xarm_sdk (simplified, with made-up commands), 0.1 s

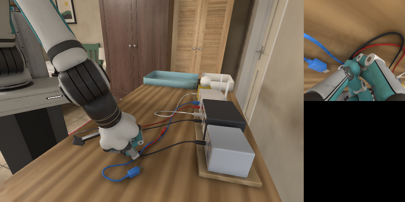R 525 288 852, -8 39 -92, -19 90 40, 24, tips 0 32 88, 4 1 143, -3 -12 124, 9 -13 107, -6 2 144. Base. Camera 833 140 1162, -75 52 -40, 57 82 1
arm.set_servo_cartesian([525.2, 287.7, 852.5, 156.7, 0.1, -167.9])
arm.set_gripper_position(131)
arm.move_thumb(0.0, 32.3, 88.3)
arm.move_index(4.4, 1.4, 142.6)
arm.move_middle(-3.2, -11.8, 123.8)
arm.move_ring(8.8, -13.4, 106.6)
arm.move_little(-6.3, 1.9, 143.6)
base.move(0.0, 0.0, 0.0)

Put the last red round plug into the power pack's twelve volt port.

arm.set_servo_cartesian([523.1, 291.1, 867.3, 156.8, 0.0, -167.8])
arm.set_gripper_position(169)
arm.move_thumb(0.0, 28.1, 99.7)
arm.move_index(-6.4, 2.1, 135.4)
arm.move_middle(-12.8, -17.8, 108.2)
arm.move_ring(12.6, -17.0, 92.8)
arm.move_little(3.9, 1.2, 137.7)
